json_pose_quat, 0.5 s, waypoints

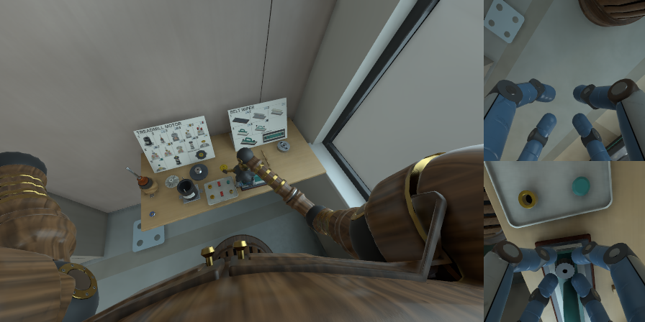R 519 -104 874, 0 0 -100, 65 -76 0, 35, tips 0 -27 178, 27 0 179, 0 27 179, -27 1 179. L -8 594 1174, 0 0 -100, 0 -100 0, 40, tips 0 30 179, 30 0 179, 0 -29 179, -30 0 179. Base. Head -10 58. Camera 102 -9 1799, 52 -10 -85, -18 -98 0
{"right": {"position": [0.519, -0.104, 0.874], "rotation": [0.001, 0.939, 0.344, -0.002], "gripper": 0.035, "thumb": [0.000, -0.027, 0.178], "index": [0.027, 0.000, 0.179], "middle": [0.000, 0.027, 0.179], "ring": [-0.027, 0.001, 0.179]}, "left": {"position": [-0.008, 0.594, 1.174], "rotation": [0.002, 1.000, -0.002, 0.001], "gripper": 0.040, "thumb": [0.000, 0.030, 0.179], "index": [0.030, 0.000, 0.179], "middle": [0.000, -0.029, 0.179], "ring": [-0.030, 0.000, 0.179]}, "base": [0.000, 0.000, 0.000], "head": [-0.182, 1.013]}

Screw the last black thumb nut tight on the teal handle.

{"right": {"position": [0.520, -0.104, 0.877], "rotation": [0.001, 0.835, 0.550, -0.001], "middle": [0.001, 0.027, 0.179], "ring": [-0.027, 0.000, 0.179]}, "left": {"position": [-0.007, 0.594, 1.174], "middle": [0.000, -0.030, 0.179]}}
